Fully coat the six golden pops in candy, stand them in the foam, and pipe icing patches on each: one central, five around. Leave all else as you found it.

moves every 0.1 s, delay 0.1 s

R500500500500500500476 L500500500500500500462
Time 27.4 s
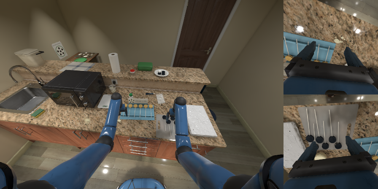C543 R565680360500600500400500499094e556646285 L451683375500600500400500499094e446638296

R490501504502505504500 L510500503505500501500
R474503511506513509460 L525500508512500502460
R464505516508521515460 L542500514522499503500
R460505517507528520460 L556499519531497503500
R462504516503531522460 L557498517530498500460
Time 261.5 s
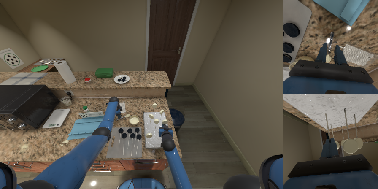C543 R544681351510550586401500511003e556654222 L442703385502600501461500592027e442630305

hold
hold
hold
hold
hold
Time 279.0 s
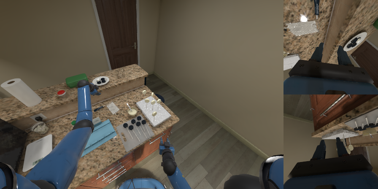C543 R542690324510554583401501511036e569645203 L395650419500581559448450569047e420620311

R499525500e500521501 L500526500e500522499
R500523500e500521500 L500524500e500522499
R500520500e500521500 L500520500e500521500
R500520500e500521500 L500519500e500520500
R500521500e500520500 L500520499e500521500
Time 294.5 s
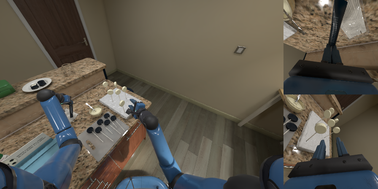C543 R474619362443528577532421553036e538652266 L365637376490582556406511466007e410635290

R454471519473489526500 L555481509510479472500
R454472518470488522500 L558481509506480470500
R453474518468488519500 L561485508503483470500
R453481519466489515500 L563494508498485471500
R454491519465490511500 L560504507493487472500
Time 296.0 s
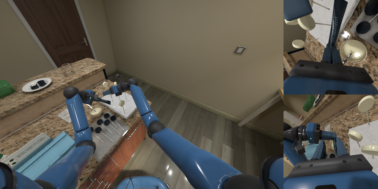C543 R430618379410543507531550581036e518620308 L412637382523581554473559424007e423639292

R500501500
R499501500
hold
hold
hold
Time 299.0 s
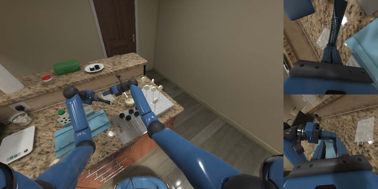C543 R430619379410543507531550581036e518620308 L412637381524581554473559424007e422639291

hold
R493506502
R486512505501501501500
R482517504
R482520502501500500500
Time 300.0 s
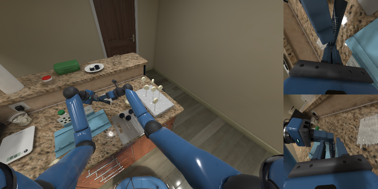C543 R421630380410543508531550581036e514618307 L412637381524581554473559424007e422639291

hold
L500500500
hold
R500499499 L500500499
hold
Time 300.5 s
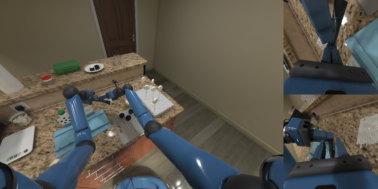C543 R421630380410543508531550581036e514618307 L412637381524581554473559424007e422639291

R500499499
hold
hold
R498505497504500497500
R495511494508500494500
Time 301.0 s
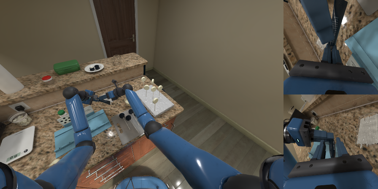C543 R421630380411544508532549581036e513618306 L412637381524581554473559424007e422639291

R493514492
R494514493502500499500 L499499499
R497509497
hold
hold
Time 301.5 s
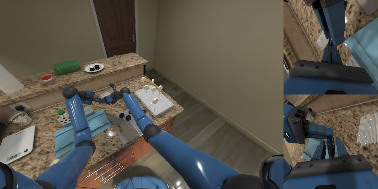C543 R418637377413548511534542584036e512621304 L412637381524581554473559424007e422639291

R501499500500500500497
R501499499500500500496
R500500499
hold
R500499500500500500497
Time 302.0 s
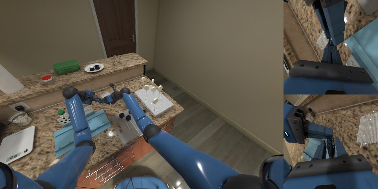C543 R419637377413548511534542584032e512621304 L412637381524581554473559424007e422639291

hold
R500500500500500500497
hold
R500499500500500500497
hold
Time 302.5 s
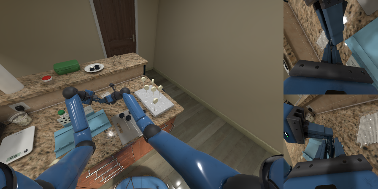C543 R418637377413548511534542584026e512621304 L412637381524581554473559424007e422639291

R500500500500500500497
hold
hold
L500500500500501500500
hold
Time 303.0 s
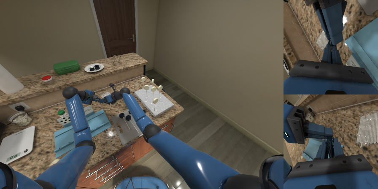C543 R418637377413548511534542584023e512621304 L412637381524581554473559424007e422639291

R500499499
hold
hold
L498500501
L495500502
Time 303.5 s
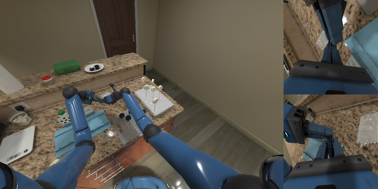C543 R418637377413548511534542584023e512621304 L412637381524581554473559424007e422638291

L491500503
L488500504
L485500505
L485499505
L490500503
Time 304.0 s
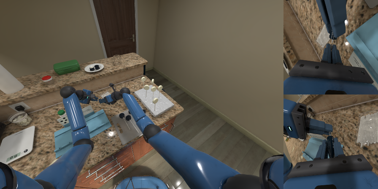C543 R418637377413548511534542584023e512621304 L406637383524581554473559424007e419637293

hold
L500499500
hold
hold
hold
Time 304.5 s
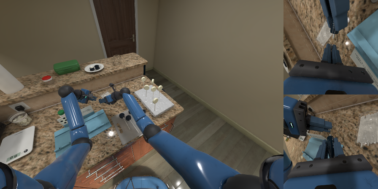C543 R418637377413548511534542584023e512621304 L404637384524581554473559424007e418636294

R516497502504500496500
R532494504508500493500
R544492507511502490500
R549492508513505486500
R552492509514508483500
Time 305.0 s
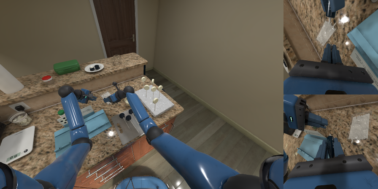C543 R433634379420556520540526588023e519627301 L404637384524581554473559424007e418636293

R552492509514511482500
R553491510513514481500
R554491510512516480500
R555491510510519481500
R556490510509521482500
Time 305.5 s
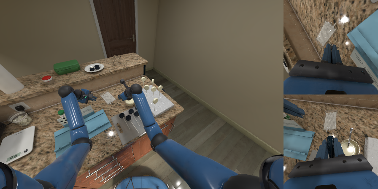C543 R462630384451571551563488577023e522634296 L404637384524581554473559424007e418636294

R556490510508522483500
R556490510508522484500
R556492510507522485500
R555494511505522486500
R550497514502520487500
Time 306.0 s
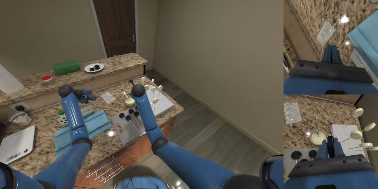C543 R493625389498570572580458543023e523636294 L404637384524581554473559424007e418636294

R543501516499517488500
R529506516497512491500
R515509515497506494500
R506507509498503497500
R501502502499501499500
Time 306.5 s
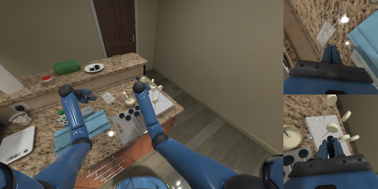C543 R509627397524570567580446527023e524632298 L404637384524581554473559424007e418636293

R500499499
hold
hold
hold
R501499503
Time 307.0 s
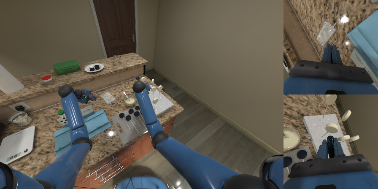C543 R509628397525570567580446527023e523632299 L404637384524581554473559424007e418636294

R503499505
R503499506
R501500506
R500499504
hold
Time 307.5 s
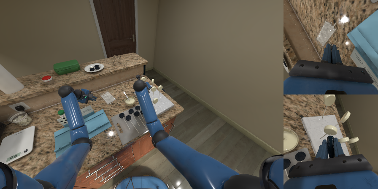C543 R510628400525570566580446527023e524630300 L404637384524581554473559424007e418636294

hold
hold
R500500500500500500495
hold
hold
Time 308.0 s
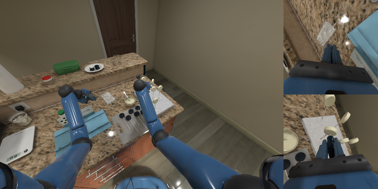C543 R510628401525570566580446527023e524630301 L404637384524581554473559424007e418636294

hold
hold
hold
hold
R501499499500500500508
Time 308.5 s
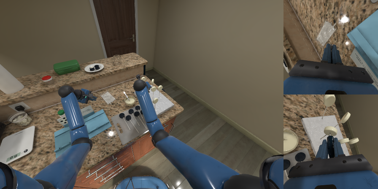C543 R510628401525570566580446527023e524630301 L404637384524581554473559424007e418636294

hold
R500500500
hold
hold
hold
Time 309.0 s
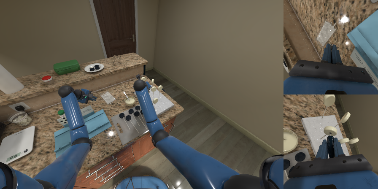C543 R510628401525570566580446527023e524630301 L404637384524581554473559424007e418636294

hold
hold
R500499495
R500498491
R500493494
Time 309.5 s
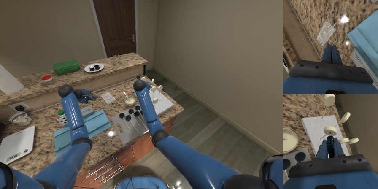C543 R510627399525570567580446527023e524631300 L404637384524581554473559424007e418636293

R500488501
R500491506
R501497507
R501500504
R500499501501500500500
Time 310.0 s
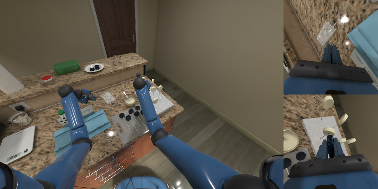C543 R510624400525570566580446527022e523629302 L404637384524581554473559424007e418636293

hold
hold
hold
hold
R501500500500500500505
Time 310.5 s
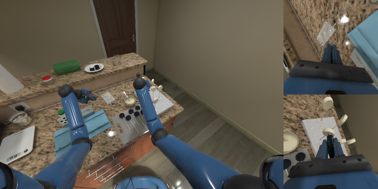C543 R510624401525570567580446527022e523629302 L404637384524581554473559424007e418636294

hold
hold
hold
hold
hold
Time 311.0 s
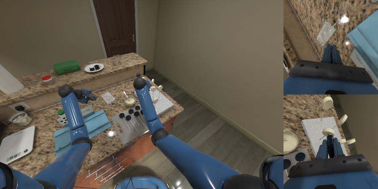C543 R510624401525570567580446527022e523629302 L404637384524581554473559424007e418636294

R500500500500500500508
hold
hold
hold
hold
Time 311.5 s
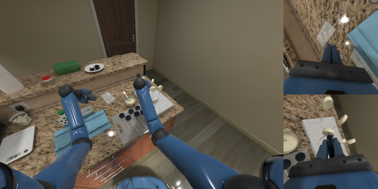C543 R510624401525570567580446527022e523629302 L404637384524581554473559424007e418636294

hold
R499499495
R498500491
R493504494
R489507501
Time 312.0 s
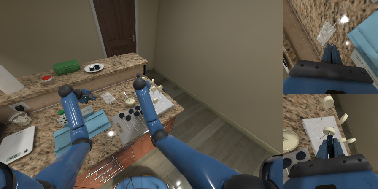C543 R510624399525570567580446527022e523630300 L404637384524581554473559424007e418636293

R492506506
R497502507
R500500504
hold
hold
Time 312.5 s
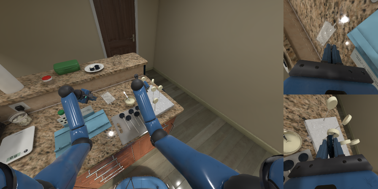C543 R507627401525570567580446527022e522629301 L404637384524581554473559424007e418636293

hold
R500500500
hold
R500500500500500500505
hold
